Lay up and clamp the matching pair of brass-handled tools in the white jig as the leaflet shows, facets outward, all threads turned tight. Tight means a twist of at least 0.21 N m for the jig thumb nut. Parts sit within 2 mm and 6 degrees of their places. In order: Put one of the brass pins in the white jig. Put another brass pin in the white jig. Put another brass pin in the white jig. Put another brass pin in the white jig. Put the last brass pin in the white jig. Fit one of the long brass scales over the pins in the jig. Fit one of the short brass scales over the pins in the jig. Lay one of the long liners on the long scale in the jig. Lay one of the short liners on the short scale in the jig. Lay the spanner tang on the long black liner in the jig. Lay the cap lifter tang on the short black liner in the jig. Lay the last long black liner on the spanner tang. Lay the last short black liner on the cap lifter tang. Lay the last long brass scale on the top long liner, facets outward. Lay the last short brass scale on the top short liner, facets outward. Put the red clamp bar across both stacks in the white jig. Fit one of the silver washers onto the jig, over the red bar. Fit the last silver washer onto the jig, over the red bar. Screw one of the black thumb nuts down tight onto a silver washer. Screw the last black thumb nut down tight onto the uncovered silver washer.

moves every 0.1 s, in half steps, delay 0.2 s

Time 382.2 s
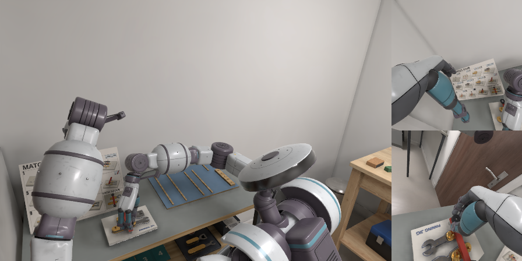C524 R435701463498600499473499404020t522537653i534577654m509577654e536663546 L405609448489597523571524433119t522514652i530370654m506370654e426646338

R500500500498566501500
R500500500498570501500e539432520
R500500500497570502500
R502498499497570502500
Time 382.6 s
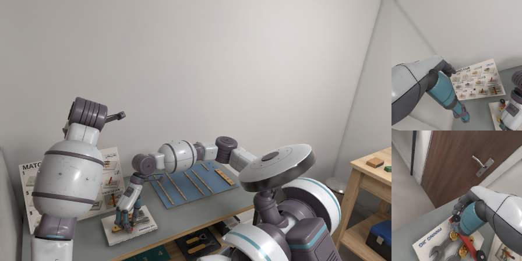C524 R435702463498600500437499422020t522537653i534577654m509577654e543652551 L405609448489597523571524433119t522514652i530370654m506370654e426646339

R499500498497568502500
R499500498497568499500e496482493 Le500500500
R499500498497572499500e481538496
R499502498498578501500e466536484
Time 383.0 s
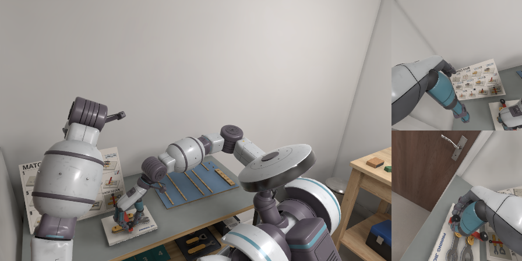C524 R435702463498600499407498462020t522537653i534577654m509577655e546641551 L405609448489597523571524433119t522514652i530370654m506370654e426646339

R499500498498584501500
R498500497500592500500e448468452
R498500497499598498500
R496500498499600498500e429468427
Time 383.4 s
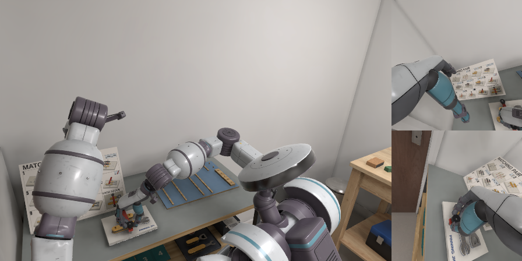C524 R435702463498600498402498519020t522537653i534577654m509577654e538643545 L405609448489597523571524433119t522514652i530370654m506370654e426646339

R496502498499600498500
R496502498501600497500e423490414
R496500498501602497500e431488414
R496502498501602497500e440470410
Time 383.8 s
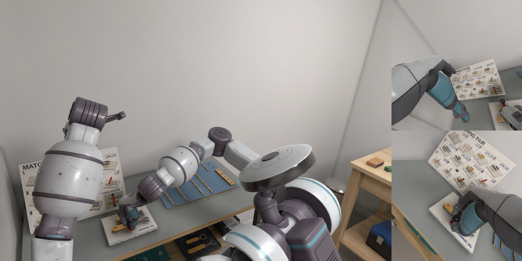C524 R435702463497600498439500579020t521536653i534576654m509577654e524640531 L405609448489597523571524433119t522514652i530370654m506370654e426646339

R496502498500598496500e448482419
R498500497500582496500e459480429
R499502498501562497500e475482450
R499500498501534497500t505517495i498494498
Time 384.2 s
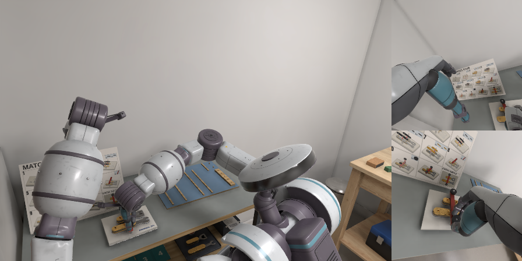C524 R435702463497600499506502600020t520536653i534576654m509578654e514635515 L405609448489597523571524433119t522514652i530370654m506370654e426646339

R499500498499512498500
R499502498499502498500
hold
Rt503514496i499494498m500493497
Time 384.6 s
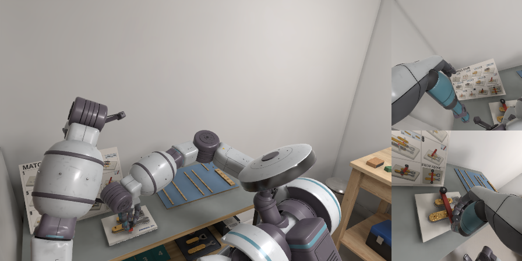C524 R435702463497600500527501596020t521537653i533577654m509577654e512634512 L405609448489597523571524433119t522514652i530370654m506370654e426646339

Rt501505499i500498499m500497499
Rt500499500i500501500m500501500
hold
R497500499500496496500i500501500m500501500
R499500498500488496500t500499500i500501500m500501500
R499500498500476496500t500498500i500503500m500502500
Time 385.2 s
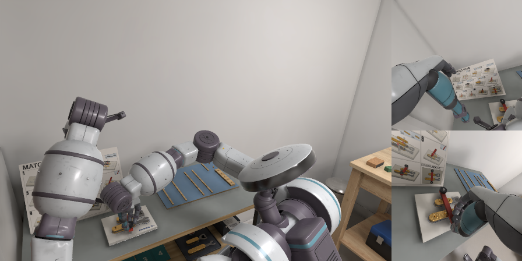C524 R435702463498600500527501596024t521535653i533578654m509579654e512634511 L405609448489597523571524433119t522514652i530370654m506370654e426646339

R502500499501454497500t500494500i500506500m500507500e521478522
R502500499500430500500t500496500i500506501m500507500
R503498501500410500500i500503501m500504500
R503498501498398501500i500501500e554518584
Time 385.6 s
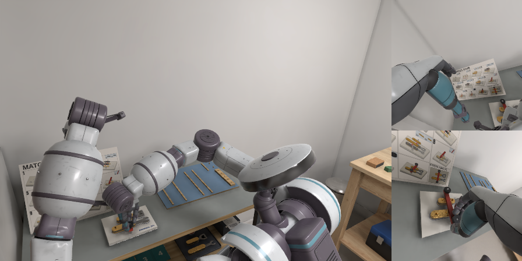C524 R435702463501600500502500600033t521531653i533583654m509584655e515631515 L405609448489597523571524433119t522514652i530370654m506370654e426646339

R503498501498394501500
R502502503498394501500
R501500502498392501500
R503500501498392501500e577538586
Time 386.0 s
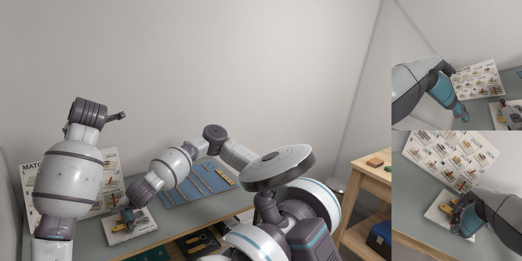C524 R435702463501600501435500576036t521530653i533585654m509586655e528634533 L405609448489597523571524433119t522514652i530370654m506370654e426646339

R504500502497400502500
R502500503497408502500
R499502503496416500500e543548546
R499500503497422499500
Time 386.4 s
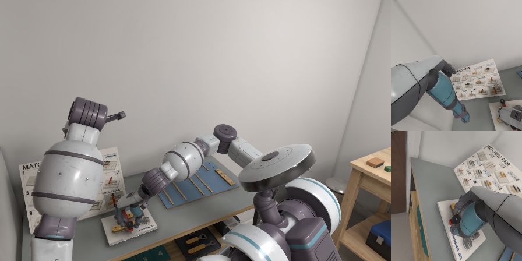C524 R435702463501600501401500511036t521530653i533585654m509586655e541643547 L405609448489597523571524433119t522514652i530370654m506370654e426646339

R499498503497424499500
R500502500497424499500
R499502503497426499500
R499502503497426499500
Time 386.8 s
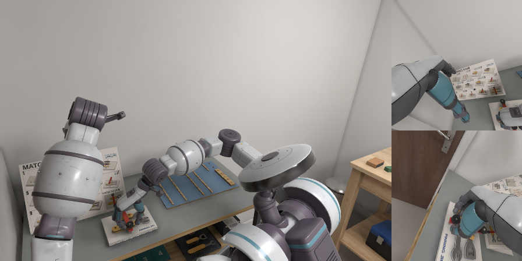C524 R436702463500600501411501455036t521530653i533585654m509586655e544652552 L405609448489597523571524433119t522514652i530370654m506370654e426646339

R498502501496424498500e469558482
R498502501498418497500
R497502499499412498500
R499504498501404497500e430536438
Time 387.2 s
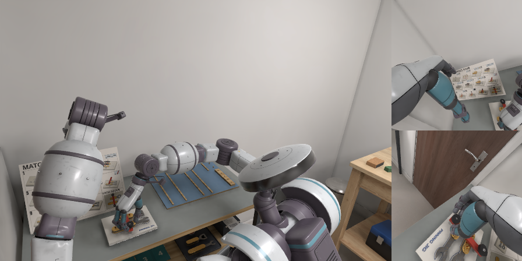C524 R435702463499600500455500411036t521530653i533585654m509586655e538665548 L405609448489597523571524433119t522514652i530370654m506370654e426646339

R499502498501402497500e423512428
R499498498501416497500e435488435
R499500498501438497500
R500498500501468497500
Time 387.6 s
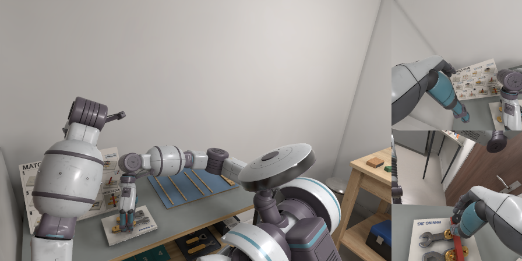C524 R435702463499600499513499401036t521530653i533585654m509586655e525669536 L405609448489597523571524433119t522514652i530370654m506370654e426646339

hold
R501500502502498499500
hold
hold
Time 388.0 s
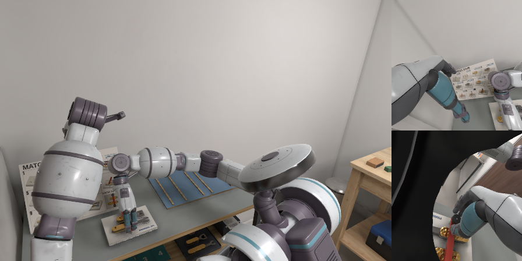C524 R435702463500600499533499406036t521530653i533585654m509586655e521668532 L405609448489597523571524433119t522514652i530370654m506370654e426646339

Rt501502500m500498500
Rt501505500i500497500m500495500
R500500500500502500500m500495500
R500500500500504500500t500504500i500497500m500495500
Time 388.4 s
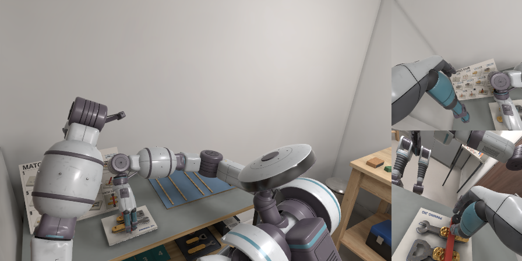C524 R435702463500600500533500406034t521531653i533585654m509585655e521668532 L405609448489597523571524433119t522514652i530370654m506370654e426646339

R500500500500506500500t500504500i500497500m500495500
R500500500500510500500i500497501m500499500e508494509
R501500502500526500500t500504500i500497500e520492523
R501500502500546500500t500499500i500495500
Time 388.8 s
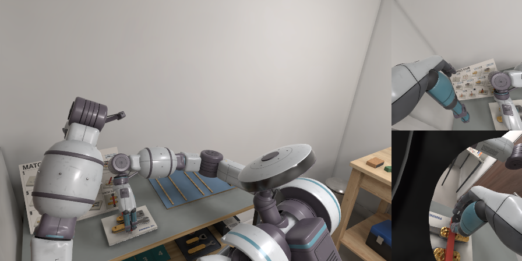C524 R435702463500600500530500405024t522536653i533581654m509580655e522668533 L405609448489597523571524433119t522514652i530370654m506370654e426646339

R503500501498570501500t500502499i500498499m500497499e555496557
R502500499498588501500t501509498i500496499m500494498
R500498500498592501500t502516496i499494498m500492497e569466560
R500498500498588501500t502517496i499492498m499491497
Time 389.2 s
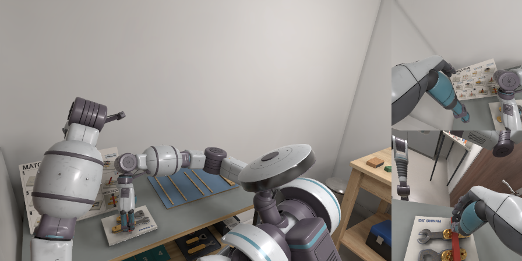C524 R435702463501600501491501400022t521537653i534579654m509580655e532665543 L405609448489597523571524433119t522514652i530370654m506370654e426646339

R500498500498584504500i498491498m499491497e555440538
R499496498498578504500
R499496498499572503500t501516495
R499498498498570501500e519426500
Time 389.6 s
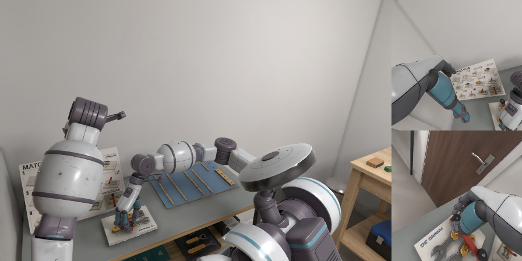C524 R435702463501600500434501425019t522539653i534578655m508578654e543653551 L405609448489597523571524433119t522514652i530370654m506370654e426646338

R499498498499570503500e510444494
R499498498501572502500e491500494
R497498499500578500500e471540488
R497498499498588501500
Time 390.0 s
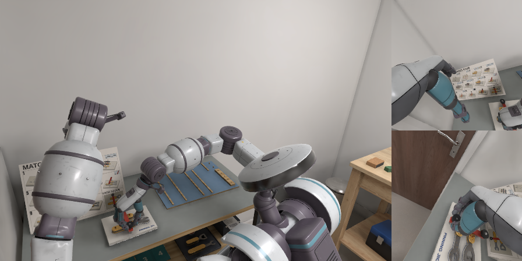C524 R436702463501600500405501467019t522539653i534578655m508578654e544645550 L405609448489597523571524433119t522514652i530370654m506370654e426646338

R497498499500594500500
R497498499503600501500
R497498499502602499500e431464430
R497498499502602499500
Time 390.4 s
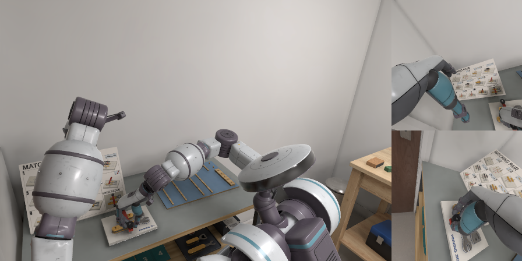C524 R435702463500600498405501531019t522538653i533577655m508577654e535645543 L405609448489597523571524433119t522514652i530370654m506370654e425646339

R497498499503602498500e429452408
R497498499502602496500e433450403 Le500500500
R497498499502602496500
R498498501502602496500e442486413
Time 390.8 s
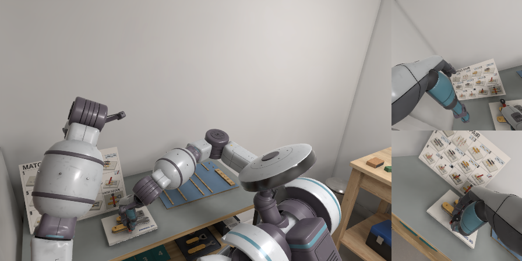C524 R435703463499600498450501587019t521538653i533577655m508577654e521637526 L405609448489597523571524433119t522514652i530370654m506370654e425646339

R498498501502588496500e456480424
R500498500502568496500e471482443
R500498500501542497500
hold
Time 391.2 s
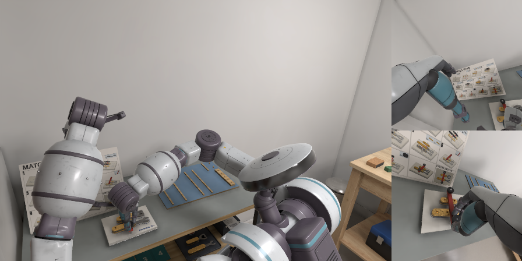C524 R435702463499600499515501599019t520538653i533576655m508578654e512634512 L405609448489597523571524433119t522514652i530370654m506370654e426646338

hold
hold
Rt503516496i499494498m500494498
Rt501507498i500497499m500497499
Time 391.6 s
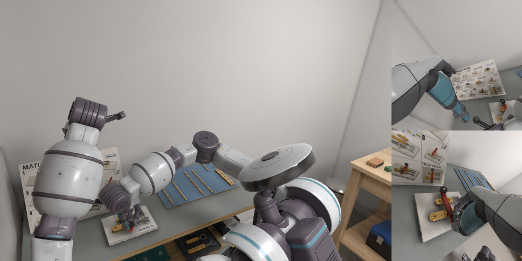C524 R435702463500600500527500596019t520538653i533576655m508578654e511635511 L405609448489597523571524433119t522514652i530370654m506370654e426646338

Rt500499500i500501500m500500499
R500498500499496498500m500501500
R502498499499486498500
R502500499499474498500t501500500i500501500m500501500
R502500499499452498500t500499500i500502500m500502500e520482523
R502500499500428500500t500495500i500506500m500506500
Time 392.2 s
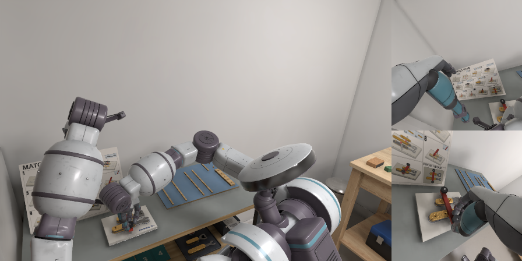C524 R435702463500600500521500598023t520536653i533578655m508579655e512634512 L405609448489597523571524433119t522514652i530370654m506370654e426646338

R502498499500408500500t500493500i500507500m501508500
R502500499498398501500t501495500m501505500e555520586
R503500501498394501500t501499500m501501500
R504502502498392501500
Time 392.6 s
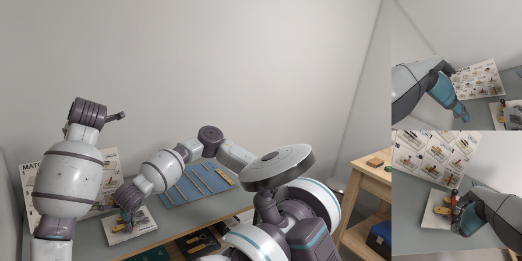C524 R435702463501600501467500594035t520530653i533584655m509586655e521632524 L405609448489597523571524433119t522514652i530370654m506370654e426646338

R503500501498392501500
R503502501498394501500e574538583
R502500503498402501500
R502500503496410500500
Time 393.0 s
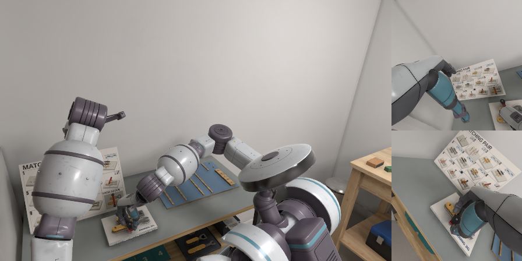C524 R435702462501600501410500543036t521530653i534585655m509586655e535639542 L405609448489597523571524433119t522514652i530370654m506370654e426646339

R501502502496416500500e542546544
R499502503497420499500
R498500501497424499500
R500504500496426498500
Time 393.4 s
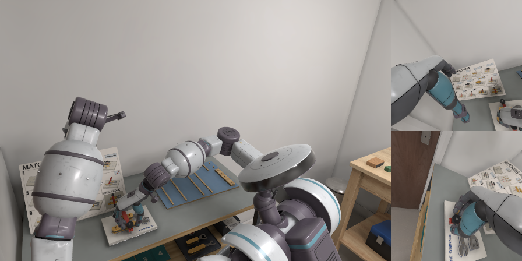C524 R435702463500600501402500480036t521530653i534586655m509586655e544647550 L405609448489597523571524433119t522514652i530370654m506370654e426646339

R499502503497426499500
R499502503497426499500
R498502501498424497500
R497502499498418497500e451554465
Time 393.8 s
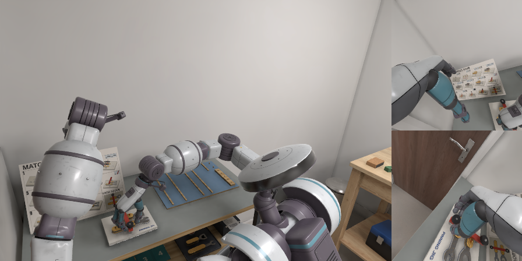C524 R435702463499600501427500432035t521530653i534586655m509586655e542659551 L405609448489597523571524433119t522514652i530370654m506370654e426646339

R499502498499412498500
R499502498501404497500
R499504498500402496500e423510428
R498502497500416496500e434486433
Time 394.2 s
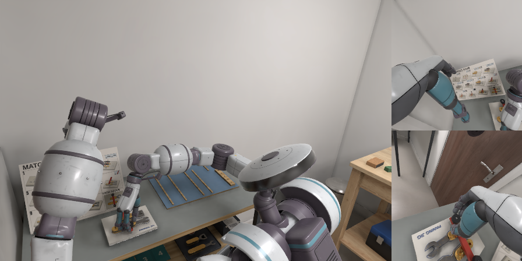C524 R435702463499600500479500402035t521530653i534586655m509586655e531669542 L405609448489597523571524433119t522514652i530370654m506370654e426646338

R499500498501442497500
R502498499501470497500
hold
hold
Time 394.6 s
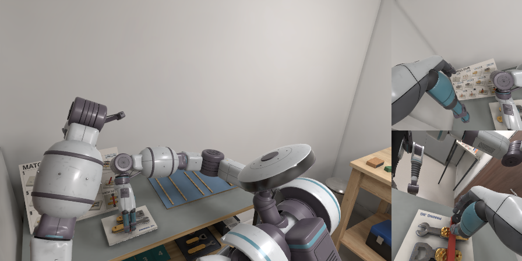C524 R435702463499600499531499405035t521530653i534586655m509586655e521668533 L405609448489597523571524433119t522514652i530370654m506370654e426646339

hold
Rt501503500i500497500m500497500
Rt501506500i500495500m500495500
Ri500495500m500495500
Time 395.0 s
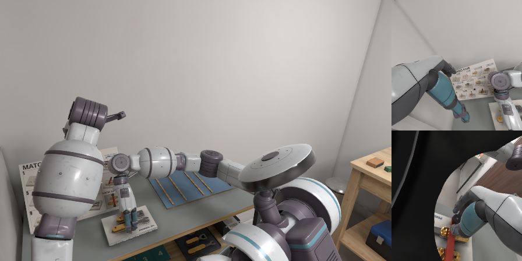C524 R435702463500600499533499406035t521530653i534585655m509586655e521668532 L405609448489597523571524433119t522514652i530370654m506370654e426646339

R500500500500502500500t500505500i500495500m500495500
R500502500500506500500t500504500i500495500m500495500
R500502500500510500500t500499500i500499500m500494500
R501500502500526500500t500506498i500497499m500497499e523492525
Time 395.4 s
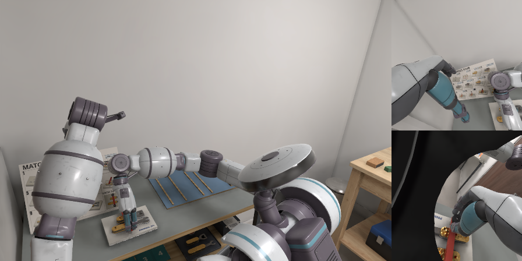C524 R435702463500600499532499405024t522536654i534580655m509580655e521668532 L405609448489597523571524433119t522514652i530370654m506370654e426646338

R501502502500546500500t501513496i499494498m499495497
R501500502501570502500t502519494i499492497m499493496
R503500501501590502500t502517495e571482566
R502498499498594501500i499491498m500492497
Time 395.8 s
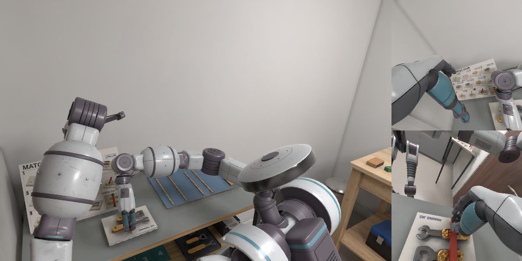C524 R435702463501600500508500400021t521537653i534578655m509579654e528667540 L405609448489597523571524433119t522514652i530370654m506370654e426646338

R502498499497588502500i498491498e567452552
R500498500498582504500
R500496500499578503500
R500496500498574501500e531426511
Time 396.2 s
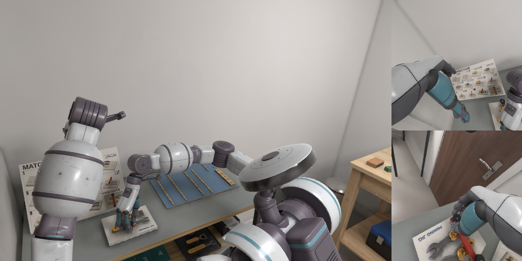C524 R435702463501600500445501416021t521538653i534578655m509579654e541657550 L405609448489597523571524433119t522514652i530370654m506370654e426646338

R499496498499572503500
R499496498499570503500e507446493
R499498498499570503500e492504495
R500498500500578500500e476540492
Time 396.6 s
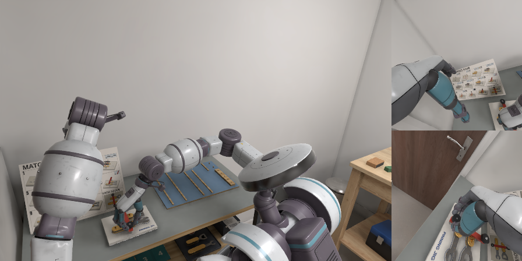C524 R436702463501600500410501456021t521538653i534578655m509578654e545643551 L405609448489597523571524433119t522514652i530370654m506370654e426646338

R498498501500588500500
R499498498502594499500
R499498498502598499500
R497498499502602499500e429464429
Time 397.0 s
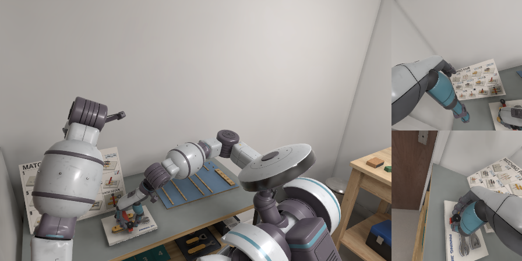C524 R435703463501600499401501514021t522537653i533578655m509578654e538646546 L405609448489597523571524433119t522514652i530370654m506370654e426646338

R497498499502602499500t503517495
R499498498503602498500e431452411
R497498499503602498500e435450406
R497498499503602498500e437474409
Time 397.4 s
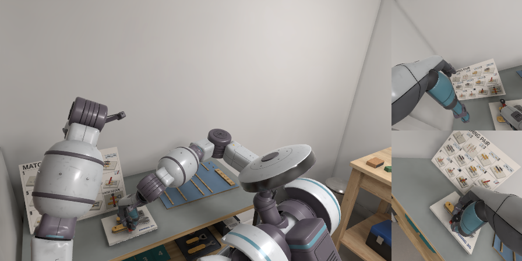C524 R435703463500600498436501576021t521537653i533578655m509577654e524640531 L405609448489597523571524433119t522514652i530370654m506370654e426646339

R498498501502602496500e445482414
R498498501502588496500e458482427
R498496501501568497500e470488446
R500496500501540497500
